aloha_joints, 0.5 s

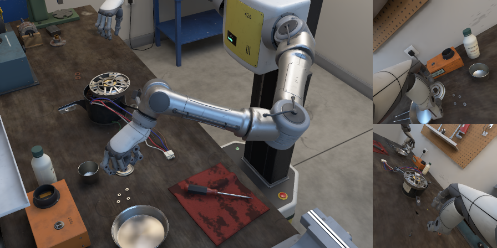R joints 117 107 -123 142 68 -29 37, 514 -313 1069, 15 10 -98, 83 52 18, 39, tips 14 23 134, 25 78 136, 6 78 135, -12 79 131. L joints 61 61 -38 85 -128 78 -137, 744 327 1018, 6 2 -100, -97 -22 -6, 30, tips 14 -18 124, 17 -80 124, 7 -48 68, -11 -47 60. Torso joints 690. Camera 959 1057 1810, -37 -66 -65, -87 49 0
[1.063, 1.057, -0.666, 1.478, -2.231, 1.362, -2.396, 0.28, 0.014, -0.018, 0.124, 0.017, -0.080, 0.124, 0.007, -0.048, 0.068, -0.011, -0.047, 0.060, 2.036, 1.868, -2.148, 2.481, 1.179, -0.514, 0.654, 0.37, 0.014, 0.023, 0.134, 0.025, 0.078, 0.136, 0.006, 0.078, 0.135, -0.012, 0.079, 0.131, 0.690]

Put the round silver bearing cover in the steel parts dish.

[0.981, 1.059, -0.652, 1.295, -2.343, 1.258, -2.349, 0.14, 0.015, -0.027, 0.123, 0.018, -0.071, 0.122, 0.007, -0.048, 0.068, -0.011, -0.047, 0.060, 2.032, 1.867, -2.150, 2.481, 1.172, -0.512, 0.658, 0.37, 0.014, 0.023, 0.134, 0.025, 0.079, 0.136, 0.006, 0.078, 0.135, -0.012, 0.079, 0.131, 0.692]
